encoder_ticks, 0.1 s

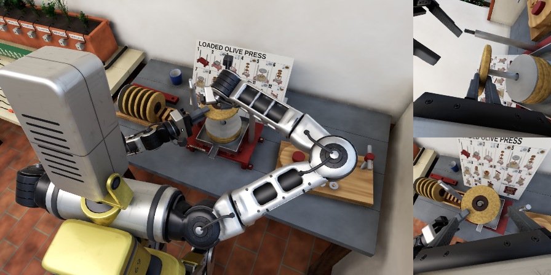R joints 125 56 -103 121 -90 69 46, 461 -170 343, 54 20 -82, 35 -94 0, 110. L joints 41 21 -65 114 -14 -35 147, 473 -101 251, 71 -71 0, 0 0 -100, 14. Torso joints 391. Base. Camera -142 -334 999, 55 22 -81, 25 -96 -9
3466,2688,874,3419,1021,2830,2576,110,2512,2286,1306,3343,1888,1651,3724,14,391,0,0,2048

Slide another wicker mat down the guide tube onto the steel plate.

3466,2688,874,3420,1020,2830,2577,110,2480,2283,1307,3317,1864,1679,3721,0,390,0,0,2048
